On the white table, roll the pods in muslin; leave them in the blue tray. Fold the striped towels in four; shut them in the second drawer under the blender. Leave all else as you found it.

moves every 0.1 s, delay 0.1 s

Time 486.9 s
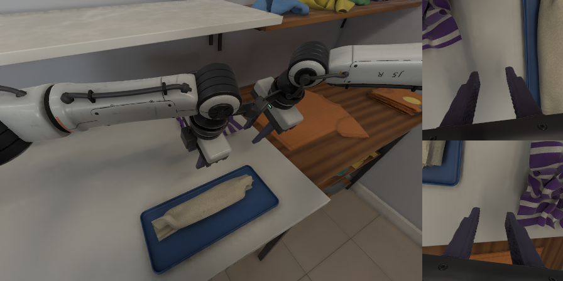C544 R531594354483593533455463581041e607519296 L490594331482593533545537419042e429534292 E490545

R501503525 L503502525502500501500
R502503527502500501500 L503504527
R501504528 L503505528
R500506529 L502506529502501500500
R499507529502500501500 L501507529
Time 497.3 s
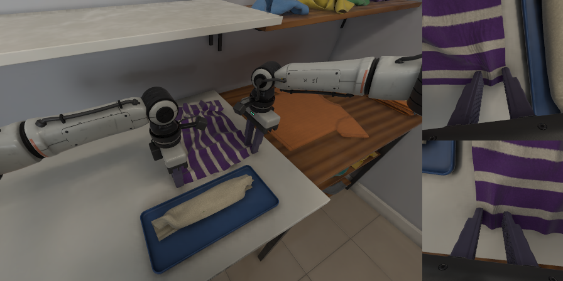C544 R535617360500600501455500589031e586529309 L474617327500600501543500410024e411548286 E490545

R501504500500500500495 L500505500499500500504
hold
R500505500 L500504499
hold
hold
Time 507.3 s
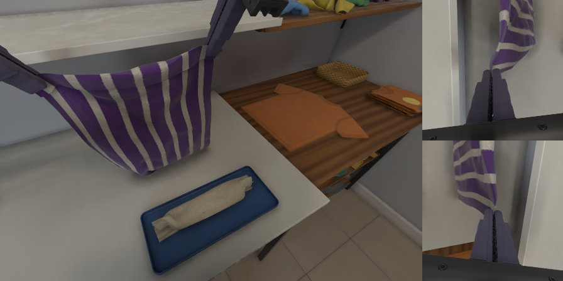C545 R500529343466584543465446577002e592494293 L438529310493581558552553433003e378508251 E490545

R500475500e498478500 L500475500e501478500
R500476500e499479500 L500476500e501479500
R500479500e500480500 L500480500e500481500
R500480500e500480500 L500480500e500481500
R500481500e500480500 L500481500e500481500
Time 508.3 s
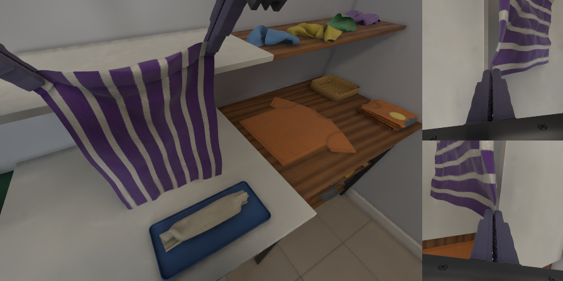C544 R499528343466584543465446577002e591494293 L438528310493581558552553433003e379507251 E490545

hold
hold
R500500500
hold
hold
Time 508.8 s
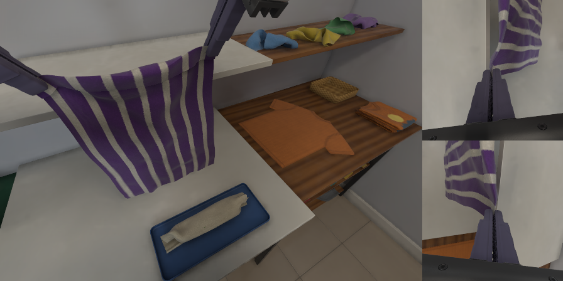C544 R499530343466584543465446577002e592493293 L438529310493581558552552433003e378507251 E490545

L500499500
hold
hold
hold
hold
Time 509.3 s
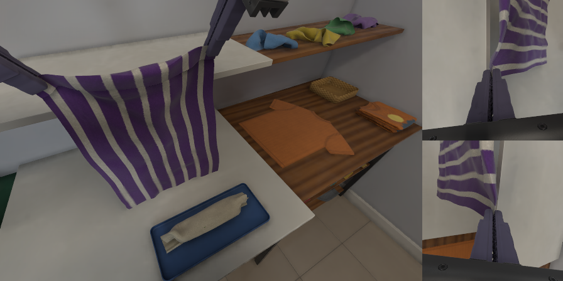C544 R499529343466584543465446577002e592493293 L438529310493581558552553433003e378507251 E490545

hold
hold
hold
hold
hold
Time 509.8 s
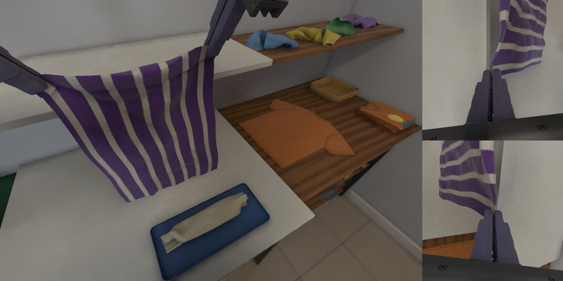C544 R499529343466584543465446577002e592493293 L438529310493581558552553433003e378507251 E490545

hold
hold
hold
hold
hold
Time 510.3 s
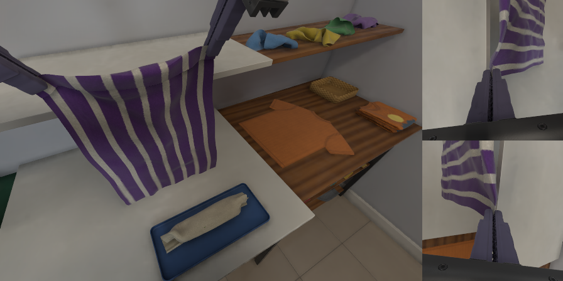C544 R499529343466584543465446577002e592493293 L438529310493581558552553433003e378507251 E490545

hold
hold
hold
hold
hold
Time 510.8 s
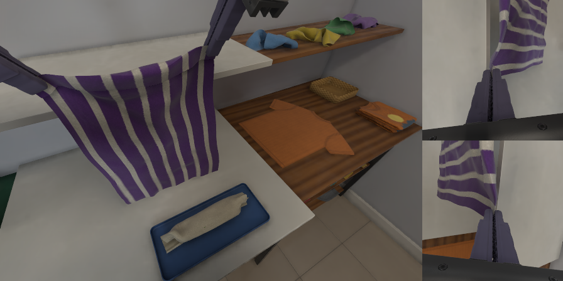C544 R499529343466584543465446577002e592493293 L438529310493581558552553433003e378507251 E490545

hold
hold
hold
hold
hold
B500500501
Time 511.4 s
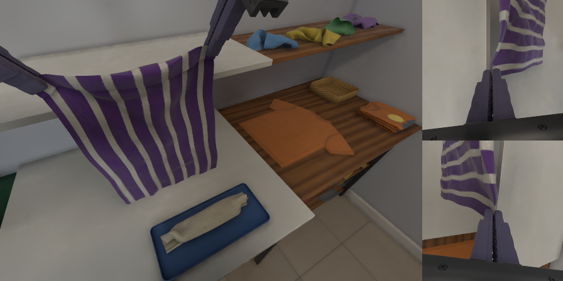C544 R499529343466584543465446577002e592493293 L438529310493581558552553433003e378507251 E490545

B498500508
B496500518
B495500529
L499500499 B493500540
R499500500 B491500549
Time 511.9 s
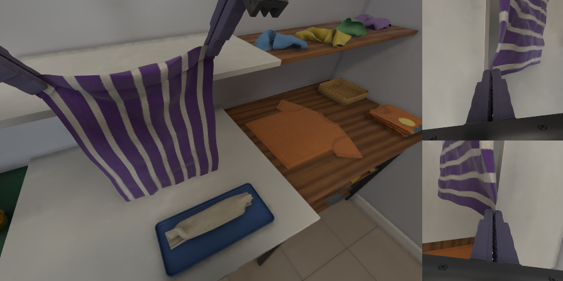C544 R499529343466584543465446577002e592493293 L438529310493581558552553433003e378507251 E490545

L499500499 B489499556
R499499499 B488499563
L500499499 B487499569
R499500500 B487499573
B486499575
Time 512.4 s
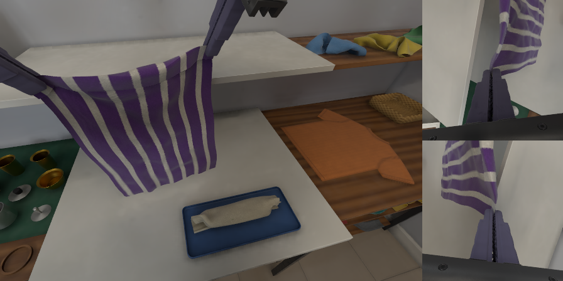C544 R499529343466584543465446577002e591493293 L438529310493581558552553433003e378507250 E490545

B486499576
L500500499 B486499576
B486499575
B487499571
B488499565
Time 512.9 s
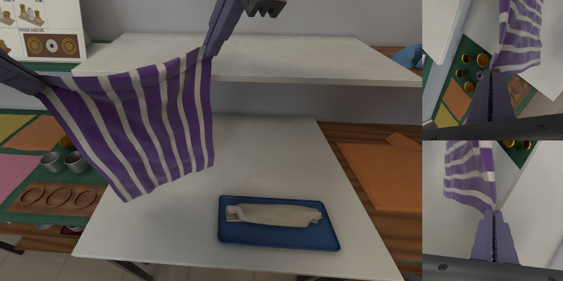C544 R499529343466584543465446577002e591493293 L438529310493581558552553433003e378507250 E490545

B489499559
L501500501 B491500552
B492500543
B494500533
R502500500 B496500523
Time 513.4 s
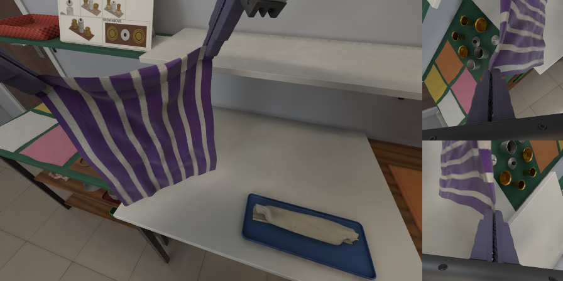C544 R499529343466584543465446577002e591493293 L438529310493581558552553433003e378507251 E490545

B498500513
R501500501 L501500501
hold
hold
hold
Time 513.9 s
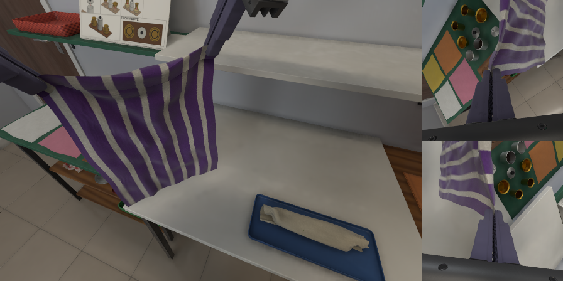C544 R499529343466583543465446577002e592493293 L438529310493581558552553433003e378507251 E490545

hold
hold
hold
hold
hold
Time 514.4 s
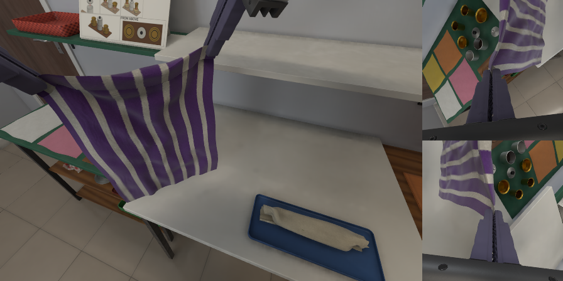C544 R499529343466583543465446577002e592493293 L438529310493581558552553433003e378507251 E490545

hold
hold
hold
hold
hold
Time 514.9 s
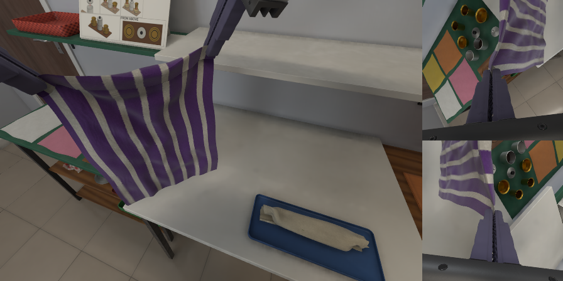C544 R499529343466583543465446577002e592493293 L438529310493581558552553433003e378507251 E490545

hold
hold
hold
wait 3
R502500497500502500500 L500501501500502500500
R504501493499503499500 L500501502499504499500
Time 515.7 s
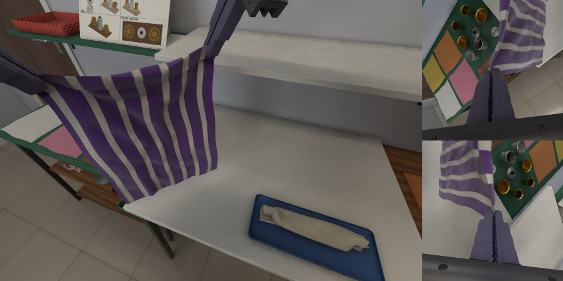C544 R499529343466583543466446577002e592493293 L438529310493581558552553432003e378507251 E490545

R505501491499504499500 L499501503499505499500
R506501491498506500500 L499502503499506500500
R506502490497506500500 L500502503498506500500
R506502488497506500500 L500502504498507500500
R507502487498507500500 L500502505498508500500
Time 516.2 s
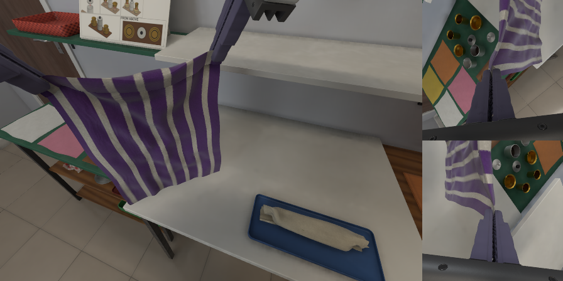C544 R503530338471585544473449582002e593492291 L438530312500583556544550426003e376509250 E490545

R507502486497508500500 L500502505497509500500
R507502486496508500500 L501502505497509500500
R507503485497508500500 L501502506497509500500
R507503484497509500500 L501503506497510500500
R506503483496510500500 L502503506498510500500
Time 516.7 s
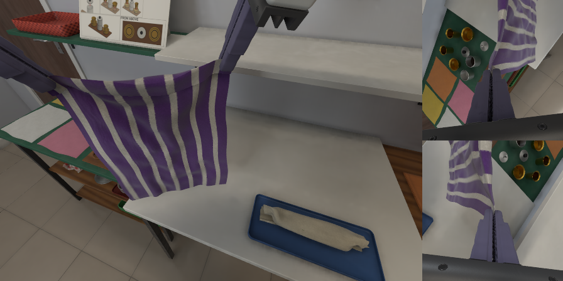C544 R506532330477587543487453587002e594490289 L438532315509586550530545416003e376512250 E490545

R505502483496509500500 L503503506498510500500
R506502483497509501500e501492492 L503503506497511501500
R506503483497509501500 L503502507497511501500
R505503483497509501500 L504502506497510501500
R504503483496510501500 L504503506497510501500
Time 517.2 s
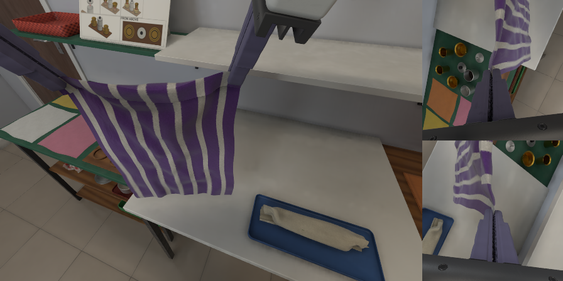C544 R510533320484590541503459591002e594486285 L440533318518589542512541410003e376515253 E490545

R504503483496509501500 L505503507497510501500
R503503483497508501500 L505503507498510501500
R503502484497509502500 L505502506498510502500
R502502485497509502500 L505502505498509502500
R502502486498508501500 L505502505498508501500
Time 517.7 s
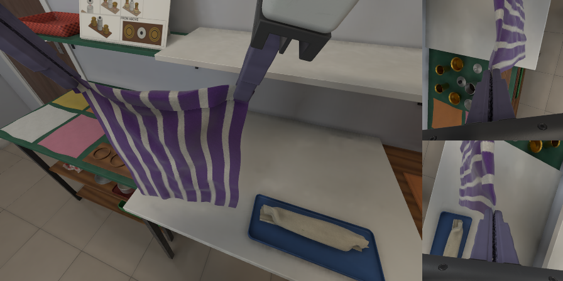C544 R512535311488592538521464591002e594483283 L443535322523591534493536407003e379516258 E490545

R502502487498507501500 L505502505498508501500
R501502487498506501500 L505502505498508501500
R501502489498506501500 L505502504498507501500
R501501490498506502500 L505502503498506501500e506496505
R500501491498505502500e500496494 L504501503499505501500
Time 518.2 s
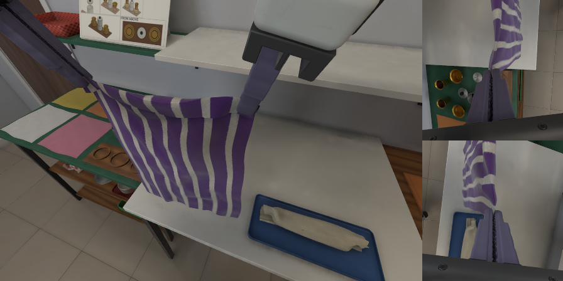C544 R512536304492593536533468589002e593481281 L445536324526593526478532408003e383516263 E490545

R500501492499504501500 L504500503500505501500
hold
hold
hold
hold
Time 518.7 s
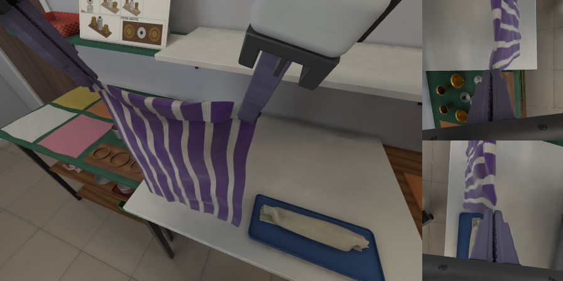C544 R512536302492593536538470587002e593480279 L447536325526593524473531409003e385514265 E490545

hold
L500500500499500500500
hold
hold
hold
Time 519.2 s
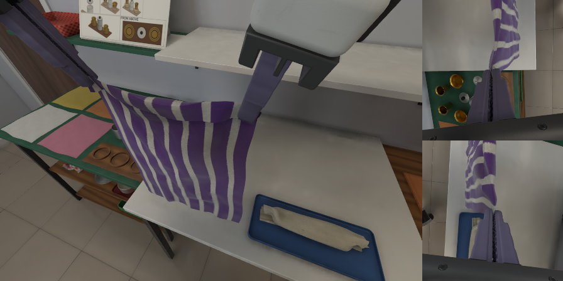C544 R512536302492593536538470587002e593480279 L447536325526594523473530409003e385514265 E490545

hold
hold
hold
hold
hold
hold
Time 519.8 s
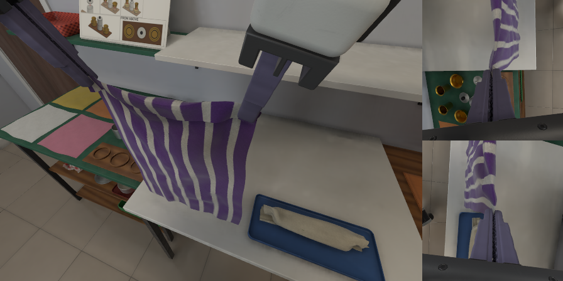C544 R512536302492593536538470587002e593480279 L447536325526594523473530409003e385514265 E490545

hold
R502505505500501500500 L502505506
R504509511 L504509511501500501500
R505512515501500500500 L505512515
R506513516 L506513516501501501500
R506515517501501500500 L506515517502500501500
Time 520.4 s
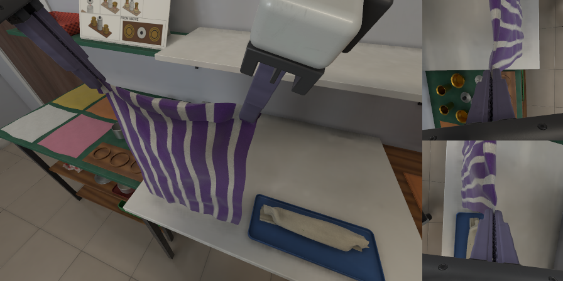C544 R514539306492593536538469587002e594482280 L448539329525594524473531409003e387515267 E490545

R507516518502501499500 L506516518503500500500
R507517519502501498500 L506517519503500500500
R507518519502501497500 L507519520503499500500
R507520520503501497500 L508520520504499500500
R507521521503501497500e499505506 L508521520504500500500
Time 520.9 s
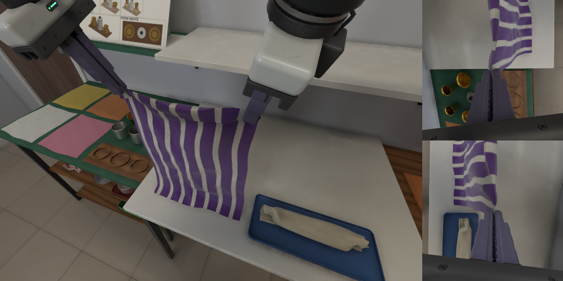C544 R518549316496592539538466586002e596487285 L452549340524593528473534410003e389520271 E490545

R508522521502500497500 L507522521504500501500
R508522522502500497500 L507523522504500501500
R508523522502500497500 L508523522503500501500
R508523522502500497500 L508523521503500501500e508507508
R508523521502501497500 L508523521503500501500
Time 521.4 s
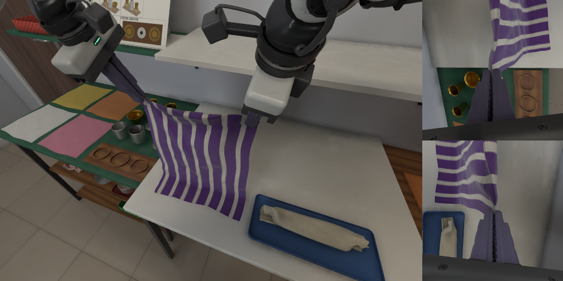C544 R522561328501591542537460584002e595491289 L456561352523591534473539412003e393526276 E490545

R507522520501501498500 L508522521503500501500
R507522520501500498500 L507523520503500501500
R508521520501500497500 L507522519503499501500
R507520518501500497500 L506520518503499501500
R506519516502500498500 L506518517
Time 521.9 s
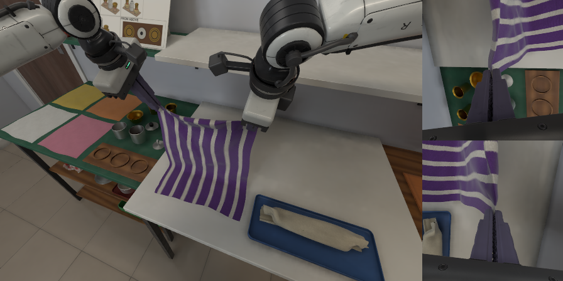C544 R526575340507590544535457583002e594497295 L460575363521590538472543414003e399531281 E490545

R505517515502500498500e496505504 L505518515502500500500
R505515514 L505516514502500501500
R504513512501500499500 L504514512502500501500
R504511510501501499500 L504511510
R502507505 L502506505501500500500e503501502
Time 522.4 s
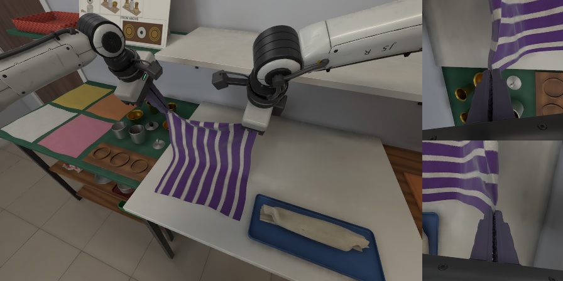C544 R529583348510588546533454582002e592501298 L463584371520589541472545415003e405535284 E490545

R500502501500500499500 L500502502e500498501
Le499499499
hold
hold
hold
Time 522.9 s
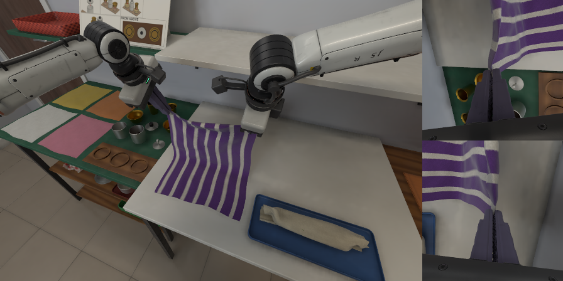C544 R530585349511588546533453582002e591502299 L464586373520589542472546416003e406536285 E490545

hold
hold
hold
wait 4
R502506505 L502505504
R504512509501500500500 L504511509501500500500
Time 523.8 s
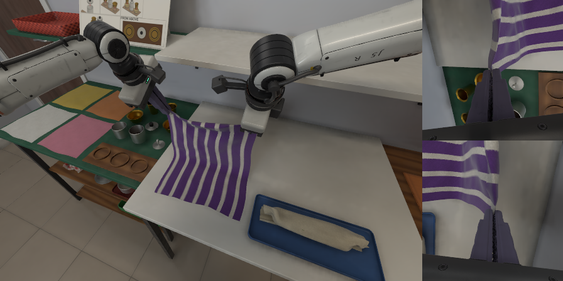C544 R530585349511588546533453582002e591502299 L464586373520589542472546416003e406536285 E490545

R505516510 L506516511502500500500
R505517509501499499500 L506517510502500500500
R504517507 L504517507502500500500
R503518504 L503518504
R502520500499500500500 L501519499499500501500
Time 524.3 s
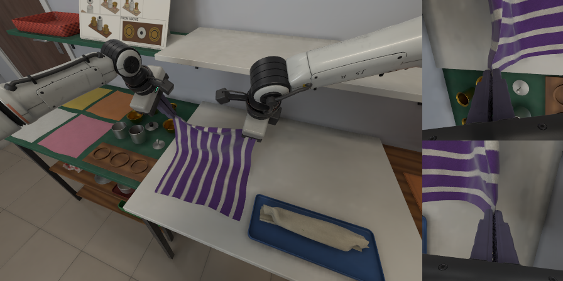C544 R532595354511588547532452582002e591506301 L466595378520588544472548417003e410540287 E490545

R500521495497500501500 L500520494497500502500
R499521490495500501500 L499521490495500503500
R498520487494500501500e498505503 L498521487494500503500
R496520485494500501500 L497520485494501502500
R496520484493500501500 L496520484494501503500e499503499
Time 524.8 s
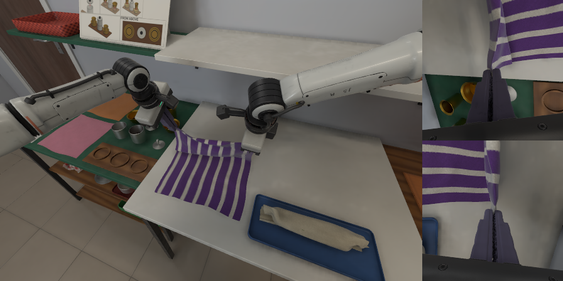C544 R532606350510591540533459585002e590511304 L466606373516591537470540414003e412544287 E490545

R496520483492500501500 L495520483494500503500e499500500
R495518483493500502500 L496518483493500503500e501503500
R494518481493499502500 L495517481492500503500
R494517480492499502500 L494517480493500504500
R494517480492500502500 L493517480493501504500
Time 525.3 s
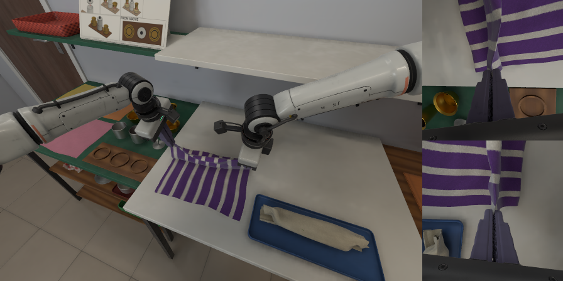C544 R529617340507596527533472590002e588516306 L463617363511596525468527409003e411546286 E490545

R493517480492500501500 L493517480493501503500
R493516480492500501500 L493516480493500503500
R492515480493500502500 L493515479493500503500
R492514478493500503500 L492514478493500503500
R492513477493500503500 L492514478493500503500
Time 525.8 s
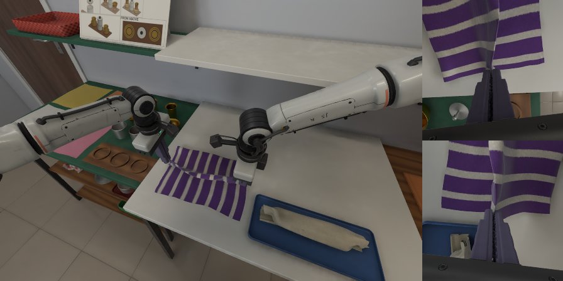C544 R525626328504599512533487593002e586522308 L459626352505599513466513407003e410549285 E490545

R493512480494500503500 L493513480493500502500
R494513483494500502500 L494513483494500502500
R497514489495500502500e496507502 L496513489494500502500
R498514495495500502500 L498514494495500502500
R499515498496500502500 L500515498497500501500
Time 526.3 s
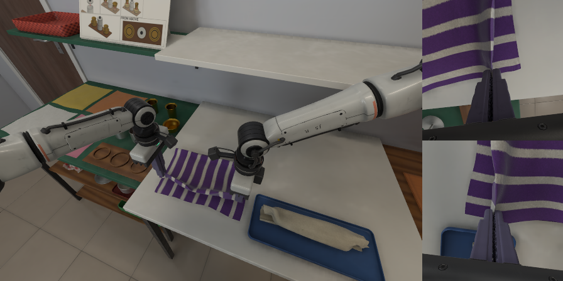C544 R522633320500600502534498594002e586526309 L456633343501600501466501406003e409552284 E490545

R500516500498500501500 L500516500498500501500
R500516501499500500500 L500516501498500501500e510504503
R501514502498500500500 L501514502
R501509501499500501500 L500508502
hold
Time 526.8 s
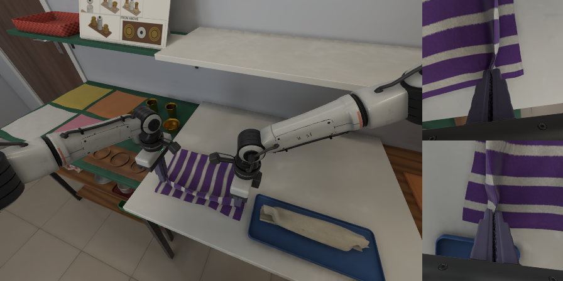C544 R522641320499600497534503594002e584532310 L456641343499600497466497406003e414556286 E490545

hold
hold
hold
hold
R500502500500500499500 L499501496
R501504500 L497502493501499500500
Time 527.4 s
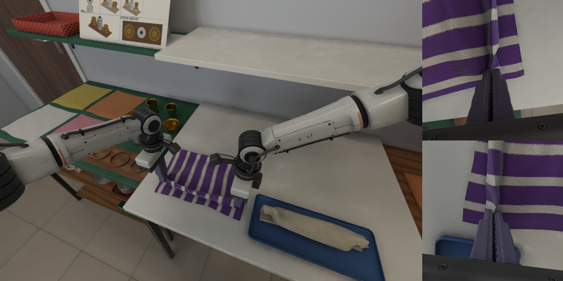C544 R522642320498600497534503594002e585533310 L456641343499600498466497406003e414556286 E490545

R501504500501500499500 L498505496
R500504499501500499510 L499507499500500500510
R500503498501500500506 L500505499499500500506
R499501497500500500510 L499502497500500500510
R499500496 L499502496
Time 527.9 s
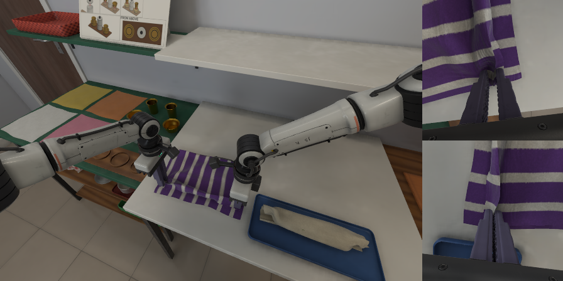C544 R522644319500600499534501594011e583533310 L455643341499600498466498406013e412557284 E490545

R499500497500500500506 L499502496499500500506
R499500497 L498501496499500500500
R499500497500500500507 L498502497500500500506
R498500497 L498502496
R498500497500500500506 L499501496499500500507
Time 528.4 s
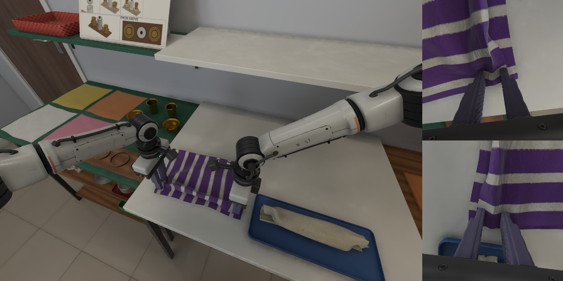C544 R522643317500600499534501594025e583533310 L455643340500600499466499406025e410557284 E490545

R499501497 L499501496
R499501497500500500506 L499502496499500500506
R499500496 L498502496
R499500496500500500507 L498502496500500500506
R499500497 L498502496
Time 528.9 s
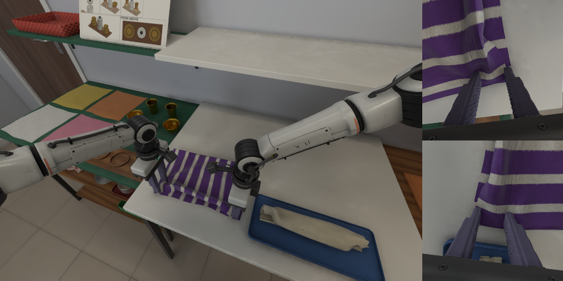C544 R521643315500600499534501594044e583533311 L454643338500600499466499406043e408557283 E490545

R499500497 L498502496
hold
L499501498
R499496500 L499497499
R499492500 L500493499
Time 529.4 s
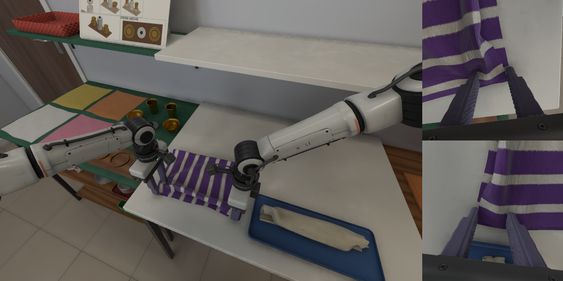C544 R521643314500600499534501594044e582533311 L454643336500600499466499406044e406557282 E490545

R500488501 L500488500
R500487500 L500486501
R500488500 L500488501
R500490500 L500490500
hold
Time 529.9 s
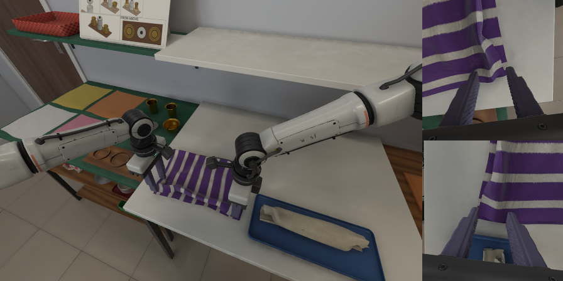C544 R520637314500600499534501594044e584530310 L453637336500600499466499406044e405554282 E490545

R500499500
L500500500
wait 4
L501500500
hold
hold
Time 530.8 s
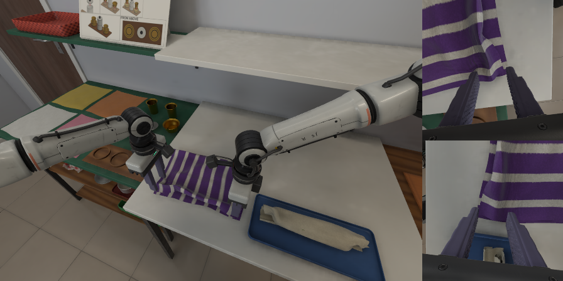C544 R520636314500600499534501594044e584529310 L454636336500600499466499406044e405554282 E490545

hold
R501500505500499500515 L502501504500498500510
R501501509500498500529 L503502508500497500521
R502502511500497500500 L504502510500497500500
R502502511500497500540 L504501510501496500531
R502501511501498500540 L504501509501496500500
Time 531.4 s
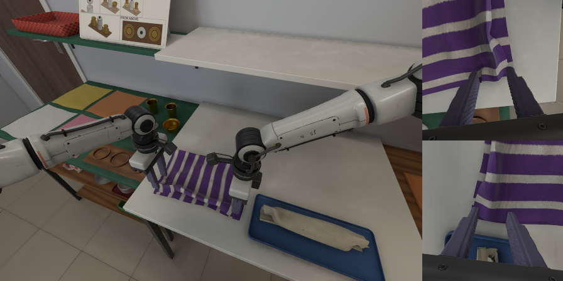C544 R521637318500600499531501595046e585530310 L455637339500600498470498405045e408554283 E490545

R502501510501498500535e496499501 L504502509501496500519
R502502511500497500500 L504502509501496500500
R501502510500497500500 L503502509501497500500
R500503506 L502503506
R500505502 L500505502500499500500
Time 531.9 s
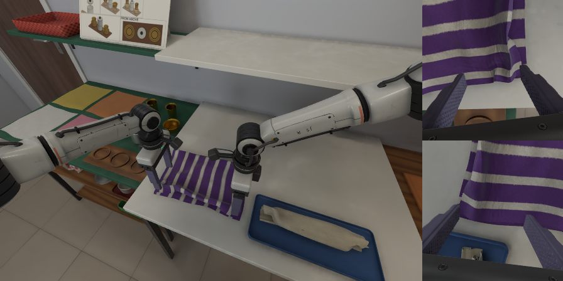C544 R522638323500600499526501596103e584530310 L457638344500600500477500403086e413555285 E490545

R500507500 L500507500
R500508500 L500508500
R500508500 L500508500
R500506500 L500506500
R500503500 L500503500
